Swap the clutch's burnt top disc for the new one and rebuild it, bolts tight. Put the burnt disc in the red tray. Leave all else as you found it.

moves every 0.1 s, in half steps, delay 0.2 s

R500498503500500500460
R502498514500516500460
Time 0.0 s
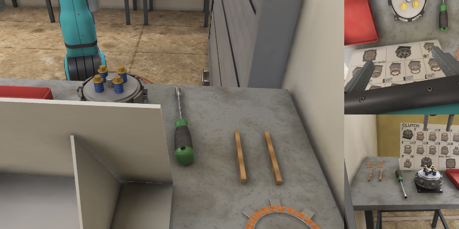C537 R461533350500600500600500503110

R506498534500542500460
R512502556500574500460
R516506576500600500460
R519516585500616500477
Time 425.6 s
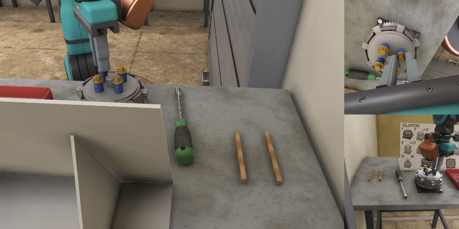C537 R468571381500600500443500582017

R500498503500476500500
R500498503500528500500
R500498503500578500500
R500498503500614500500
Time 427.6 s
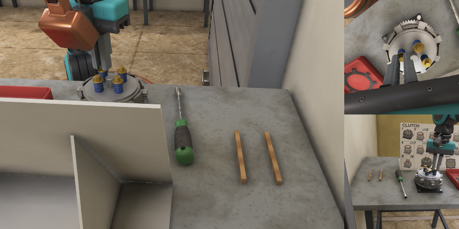C537 R468571382500600500593500464009

R498498501500650500500
R498498501500650500500
R498498501501650502500
R498498501501650502500
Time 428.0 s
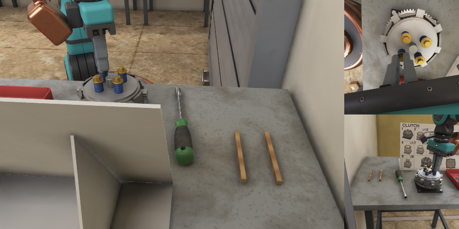C537 R468571381501600500527500404009

R498498501501650502500
R498498501500646500500
R498498501500618500500
R498498501500582500500
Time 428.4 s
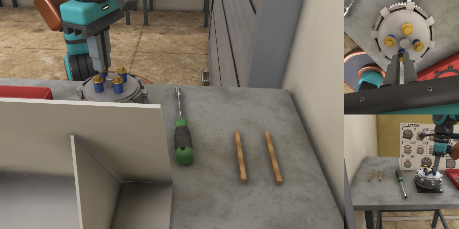C537 R468571381500600500448500415009

R498498501500546500500
hold
hold
hold
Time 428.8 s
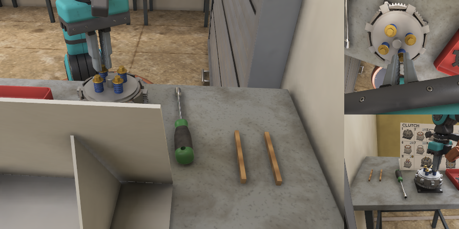C537 R468571381500600500416500445009

hold
hold
R498498501500500500510
R498498501500500500508
hold
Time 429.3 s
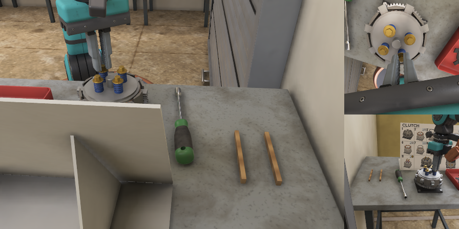C537 R468571381500600500415500447009

hold
R500498503500488500500
R500498503500466500500
R500498503500432500500
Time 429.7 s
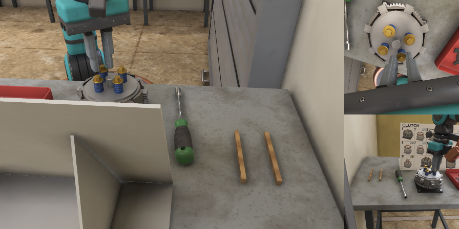C537 R468571381500600500415500447017

R498498501500398500500
R498498501500372500500
R498498501500358500500
R500496503500352500500
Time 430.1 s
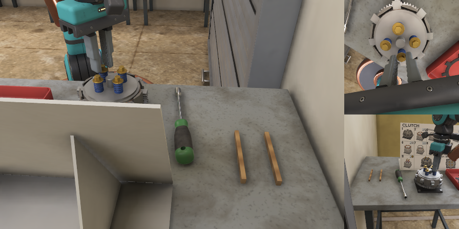C537 R468571381500600500441500419017

R500496503500350500500
R500498503499350498500
R498498501499350498500
R498498501499350498500
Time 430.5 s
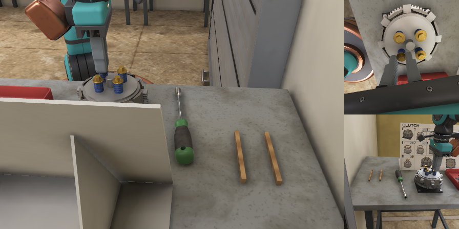C537 R468571381500600500517500401017

R498498501500350500500
R498498501500350500500
R498498501500350500500
R498498501499350498500
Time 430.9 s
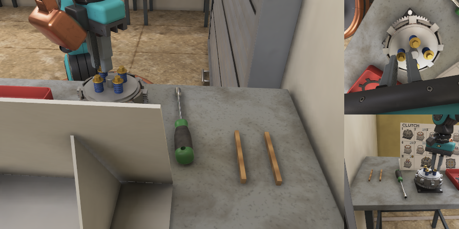C537 R468571381500600500583500445017

R500498503499350498500
R500498503499350498500
R500496503500350500500
R498496501500350500500
